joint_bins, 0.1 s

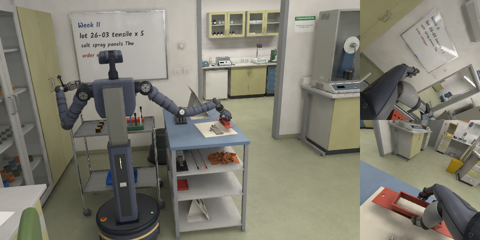R joints -13 48 80 55 33 -60 13, 164 -888 922, 35 2 -93, 4 -100 -1, 43, tips 15 17 124, 24 74 126, 6 74 126, -10 40 60, -21 39 54. L joints 16 32 32 118 85 -66 67, 508 326 1280, 36 -93 8, -93 -35 4, 96, tips 15 12 123, 21 -106 124, 4 -106 125, -13 -107 122, -28 -104 102. Torso joints 768. Base. Camera -1978 -177 1661, 94 -14 -31, -16 -99 -4

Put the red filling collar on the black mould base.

127 123 127 148 124 117 139 74 128 128 128 128 128 128 128 128 128 128 128 128 128 128 128 128 128 128 128 128 128 128 255 128 128 128 128 128 128 128 128 128 128 128 128 128 128 128 128 128 128 128
